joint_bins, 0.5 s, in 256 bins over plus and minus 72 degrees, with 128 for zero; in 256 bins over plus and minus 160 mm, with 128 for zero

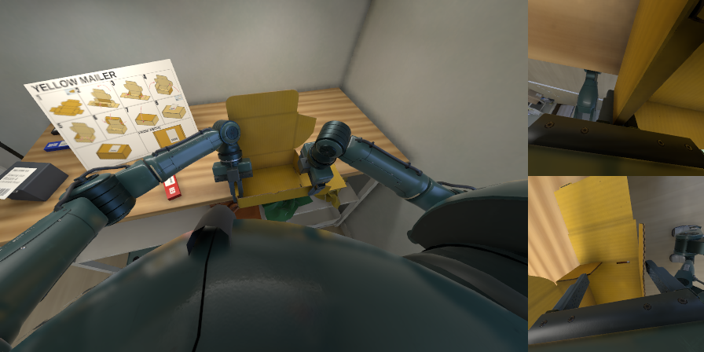R joints 26 46 -38 124 43 -100 140, 396 -222 844, 24 0 -97, -97 -1 -24, 101. L joints 60 7 -76 68 84 -104 59, 391 5 808, -48 1 -87, -3 -100 0, 10. Torso joints 384. Base. Head -13 54. Camera 96 -16 1303, 58 -13 -80, -22 -98 0

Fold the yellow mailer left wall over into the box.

138 132 131 132 144 120 120 243 129 131 128 139 124 131 135 0 128 128 128 128 128 128
